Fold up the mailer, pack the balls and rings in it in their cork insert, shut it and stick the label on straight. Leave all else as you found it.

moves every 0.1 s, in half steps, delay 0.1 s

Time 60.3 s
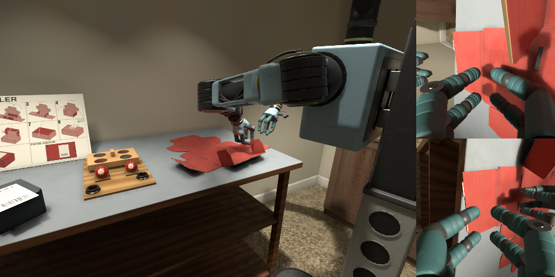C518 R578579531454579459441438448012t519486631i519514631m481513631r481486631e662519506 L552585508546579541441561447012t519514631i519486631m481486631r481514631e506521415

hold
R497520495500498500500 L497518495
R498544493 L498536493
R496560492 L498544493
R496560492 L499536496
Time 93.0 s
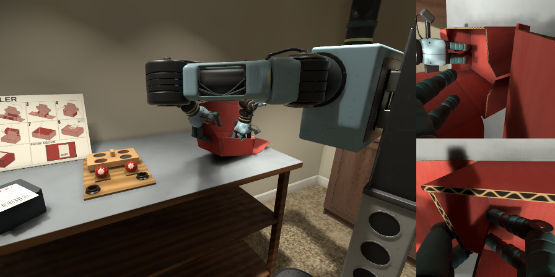C518 R543591501491599511426500433000t518493631i519506624m481506625r481492627e619512508 L505563467552573546446569451066t518541626i519459626m481459626r481541625e481509367

Rt502503498i500492496 L403490411489500515500
Rt501509496i500495498m500490495r500513494 L400496408484500518500t501499500r500500501
Rt500515495m500489495 L401502411481500519500t501501500
L404520414483500520500r500502500
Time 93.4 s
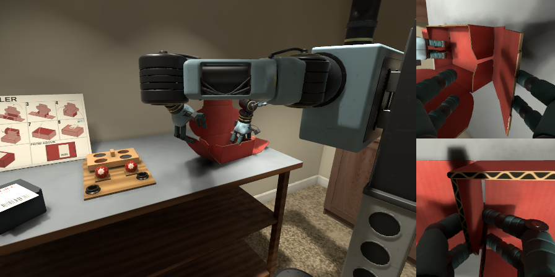C518 R542591500491599511426501433000t520489631i519503623m481506625r481492627e619512508 L488561452544580540440560447064t518539626i519459626m481459626r481539626e482507357

L412542421487500515500t500502500
Rt498506498 L439572442e502512488
Rt498509497i500491496 L469592471497502501500e500522506
Rt497511495 L509586505507500492500e498528518
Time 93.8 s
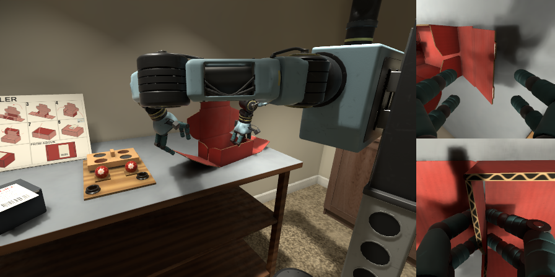C518 R542591500491599511426501433000t519491631i519505624m481506626r481492627e619512508 L474570439539585535436552443066t519541626i519459626m481459626r481541626e482507351

Rt498514493 L538562531514500483500e499532523
Rt499517491 L556528548520500477500e499526523
Rt501518489 L566504555523500474500
L572484564523500474500
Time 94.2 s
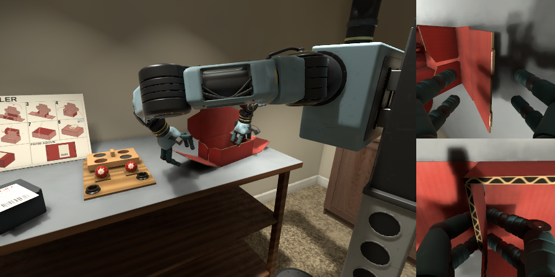C518 R542591500491599511426501433000t517493631i519506625m481506626r481492627e619512508 L480580445548577542442563448066t519541626i519459626m481459626r481541626e482512354

L578472570522498478500
L587476575516498482500
L592484579512500489500
L588502577503500497500
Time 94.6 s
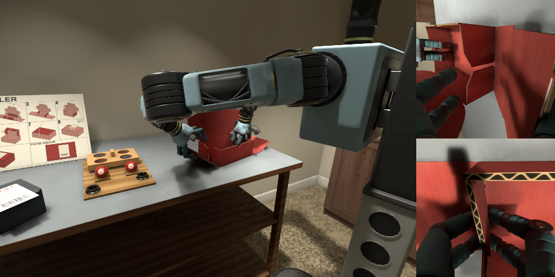C518 R542591500491599511426501433000t518495629i519508625m481506626r481492627e619512508 L495576458557565550452576456066t519541626i519459626m481459626r481541626e482515359

L580512570496500505500
L555512545
Rt501500501
Rt502499502 L511504506
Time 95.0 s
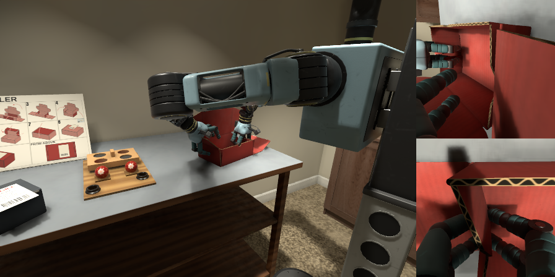C518 R543592501491599511426501433000t518495629i519508626m481506626r481492627e619512508 L507577468556567549450574455067t519542626i519459626m481459626r481542625e482516368

hold
Rt502504500i500491496
Rt501509497i500493497
Rt501514494m500488494 L504504499499500502500t500499499i500501499m500501499r500499499
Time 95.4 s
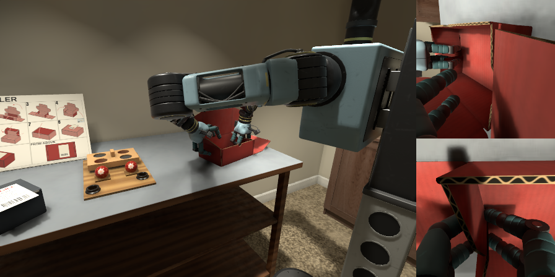C518 R542592501491599511426501433000t519490633i519505625m481506626r481492627e619512508 L507577469556567550450575455067t519542626i519459626m481459626r481542625e482516369

L508508502493500508500t500494492i500506492m500506492r500494492
L511514506483500520500r500494492
Rt499504497 L514518509476500528500t500494493i500505493m500506493r500494493
R501502498497500501500t497506495 L514520509470500532500t500494494i500506494m500506494r500494494
